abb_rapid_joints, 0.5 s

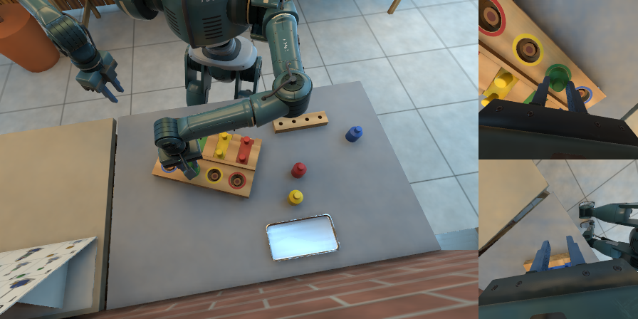R joints 132 50 -125 124 -68 76 -28, 361 -201 172, 0 0 -100, -100 -3 0, 32. L joints 91 23 -97 86 -89 83 94, 499 78 73, 0 -1 -100, 54 -84 1, 32. Torso joints 388. Base. Camera 694 323 728, -36 -13 -92, -28 96 -3
T_ROB_R: MoveAbsJ [131.8,49.8,-124.6,124.3,-68.5,75.9,-28.1], vmax, fine, tool0;
T_ROB_R: g_MoveTo 32.4;
T_ROB_L: MoveAbsJ [90.6,23.4,-96.8,85.5,-88.6,83.2,94.5], vmax, fine, tool0;
T_ROB_L: g_MoveTo 32.4;
Set_torso [388.5];
Set_base [0.0,0.0,0.0];

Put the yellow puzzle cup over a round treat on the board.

T_ROB_R: MoveAbsJ [131.7,49.8,-124.7,124.4,-68.6,75.8,-28.0], vmax, fine, tool0;
T_ROB_L: MoveAbsJ [95.0,32.7,-96.0,90.5,-85.6,86.3,89.8], vmax, fine, tool0;
Set_torso [389.4];
Set_base [0.0,0.1,0.0];
